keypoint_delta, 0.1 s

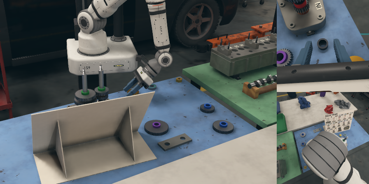R -34 842 1533, -71 67 -20, -27 0 96, 45. Base. Camera 902, 1 48 88, 100 -2 0

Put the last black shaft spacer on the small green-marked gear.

R494509498
